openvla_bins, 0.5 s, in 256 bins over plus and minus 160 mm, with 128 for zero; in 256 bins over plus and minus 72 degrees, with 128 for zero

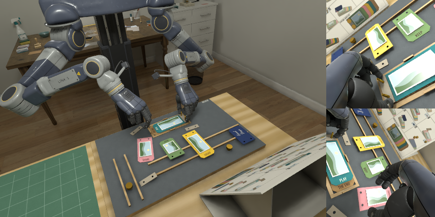R -89 48 696, 7 78 62, 88 25 -41, 44, tips 15 17 124, 24 76 125, 6 76 125, -10 40 66, -21 39 60. L 87 29 814, 1 80 60, -44 -53 72, 27, tips 15 -18 124, 15 -76 125, 6 -45 69, -10 -41 60, -21 -40 54. Base. Camera 571, -6 -79 -61

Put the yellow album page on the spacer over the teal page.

220 151 118 124 82 93 86 128 132 127 128 126 127 128 126 127 128 128 127 128 128 128 133 110 117 128 129 129 93 128 130 128 128 126 128 128 129 130 128 129 130 127 128 130 128 128 128
